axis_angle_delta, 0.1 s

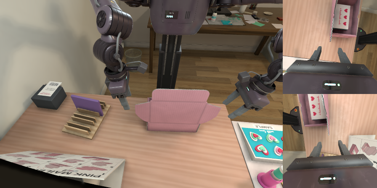R 585 -189 1072, -4 17 -98, 100 8 -3, 56. L 560 198 1036, -1 -38 -93, -100 -6 3, 56. Base. Camera 970 -85 1498, -70 -9 -71, -11 99 -2

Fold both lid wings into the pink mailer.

right position: 0.1 -0.1 -0.2; rotation: 0.05 0.99 -0.10 0.1
left position: 0.2 -0.1 -0.2; rotation: 0.27 0.96 -0.01 0.1
base: 0.0 0.0 0.0
